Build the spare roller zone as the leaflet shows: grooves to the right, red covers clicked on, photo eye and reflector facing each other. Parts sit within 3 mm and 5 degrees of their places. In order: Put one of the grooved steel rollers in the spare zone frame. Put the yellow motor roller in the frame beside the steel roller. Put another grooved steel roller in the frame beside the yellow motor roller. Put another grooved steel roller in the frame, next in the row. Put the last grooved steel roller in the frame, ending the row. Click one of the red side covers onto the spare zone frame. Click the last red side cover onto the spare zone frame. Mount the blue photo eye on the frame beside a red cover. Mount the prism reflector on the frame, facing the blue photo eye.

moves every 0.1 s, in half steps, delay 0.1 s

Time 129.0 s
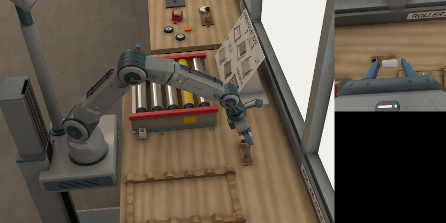C541 R562807561536593503508500400062e462715557

hold
hold
R500500500500500500460
R500500500500500500460
R500500500500500500460
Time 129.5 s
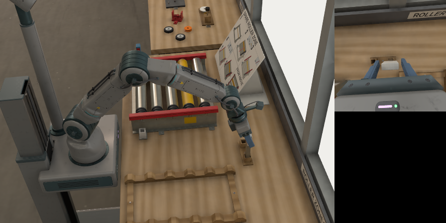C541 R563810561536593503508500400060e463716557

R499500499500500500490
R500500500500500500490
R500500500500500500490
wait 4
R500486500
R500470500
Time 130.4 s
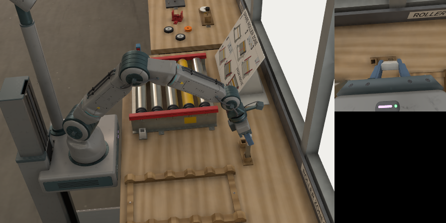C541 R563810561536593503508500400040e463716557

R497442500
R490422502500502500500
R461422514500516503500
R431436527502530504500e435448533
R403464537500542506500e423446541
